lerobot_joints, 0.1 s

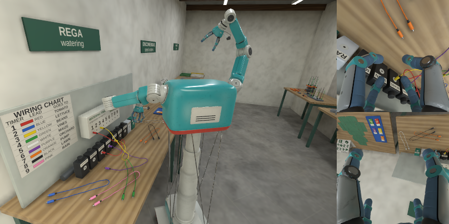R joints 132 64 -42 90 114 -115 -26, 286 -184 817, 57 28 -77, -26 95 15, 126, tips 0 -73 123, 72 0 123, 0 72 123, -72 0 123. L joints 35 66 -44 119 69 -99 115, 354 355 192, -7 14 -99, -48 -87 -9, 50, tips 0 31 123, 31 0 123, 0 -32 123, -31 0 123. Torso joints 606. Base. Camera -936 467 777, 89 -26 -36, -26 -96 5
{"right_j1.pos": 132.0, "right_j2.pos": 64.1, "right_j3.pos": -41.5, "right_j4.pos": 90.4, "right_j5.pos": 114.3, "right_j6.pos": -115.5, "right_j7.pos": -26.2, "right_grip.pos": 100, "right_thumb_x.pos": 0.0, "right_thumb_y.pos": -72.6, "right_thumb_z.pos": 123.2, "right_index_x.pos": 72.4, "right_index_y.pos": 0.0, "right_index_z.pos": 123.3, "right_middle_x.pos": 0.0, "right_middle_y.pos": 72.4, "right_middle_z.pos": 123.3, "right_ring_x.pos": -72.4, "right_ring_y.pos": 0.0, "right_ring_z.pos": 123.3, "left_j1.pos": 35.0, "left_j2.pos": 65.7, "left_j3.pos": -44.4, "left_j4.pos": 119.2, "left_j5.pos": 68.6, "left_j6.pos": -99.2, "left_j7.pos": 115.1, "left_grip.pos": 39, "left_thumb_x.pos": 0.0, "left_thumb_y.pos": 31.3, "left_thumb_z.pos": 122.9, "left_index_x.pos": 31.2, "left_index_y.pos": 0.0, "left_index_z.pos": 122.9, "left_middle_x.pos": 0.0, "left_middle_y.pos": -31.8, "left_middle_z.pos": 122.7, "left_ring_x.pos": -31.3, "left_ring_y.pos": 0.0, "left_ring_z.pos": 123.2, "t1.pos": 606.4, "forward.pos": 0.0, "left.pos": 0.0, "turn_left.pos": 0.0}

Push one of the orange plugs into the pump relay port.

{"right_j1.pos": 132.0, "right_j2.pos": 64.1, "right_j3.pos": -41.5, "right_j4.pos": 90.4, "right_j5.pos": 114.3, "right_j6.pos": -115.5, "right_j7.pos": -26.2, "right_grip.pos": 100, "right_thumb_x.pos": 0.0, "right_thumb_y.pos": -72.5, "right_thumb_z.pos": 123.2, "right_index_x.pos": 72.3, "right_index_y.pos": 0.0, "right_index_z.pos": 123.3, "right_middle_x.pos": 0.0, "right_middle_y.pos": 72.3, "right_middle_z.pos": 123.3, "right_ring_x.pos": -72.3, "right_ring_y.pos": 0.0, "right_ring_z.pos": 123.3, "left_j1.pos": 31.6, "left_j2.pos": 59.8, "left_j3.pos": -46.8, "left_j4.pos": 113.6, "left_j5.pos": 63.3, "left_j6.pos": -97.7, "left_j7.pos": 126.6, "left_grip.pos": 39, "left_thumb_x.pos": 0.0, "left_thumb_y.pos": 31.3, "left_thumb_z.pos": 122.9, "left_index_x.pos": 32.2, "left_index_y.pos": 0.0, "left_index_z.pos": 123.2, "left_middle_x.pos": 0.0, "left_middle_y.pos": -31.6, "left_middle_z.pos": 122.8, "left_ring_x.pos": -32.0, "left_ring_y.pos": 0.0, "left_ring_z.pos": 123.0, "t1.pos": 606.4, "forward.pos": -0.3, "left.pos": 0.0, "turn_left.pos": 0.0}
